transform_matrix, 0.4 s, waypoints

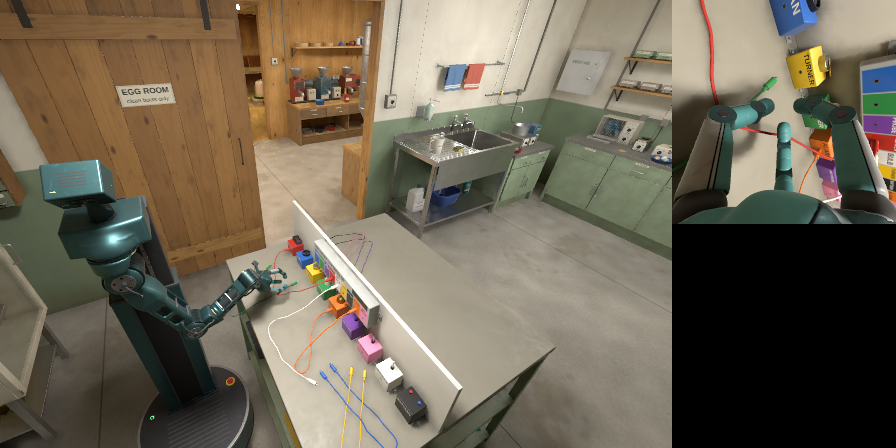R 3 515 937, -15 83 -54, 74 46 50, 27, tips 0 -22 153, 19 11 153, -19 11 152. Base. Camera 991 199 1943, -71 42 -56, 49 87 3
matrix: -0.661 0.736 -0.150 0.003 0.323 0.459 0.828 0.515 0.678 0.498 -0.541 0.937; gripper: 0.027; thumb: 0.000 -0.022 0.153; index: 0.019 0.011 0.153; middle: -0.019 0.011 0.152
base: 0.000 0.000 0.000

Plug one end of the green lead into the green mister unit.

matrix: -0.587 0.793 -0.165 0.001 0.390 0.455 0.800 0.507 0.710 0.405 -0.576 0.919; gripper: 0.028; thumb: 0.000 -0.023 0.152; index: 0.020 0.011 0.153; middle: -0.019 0.011 0.153
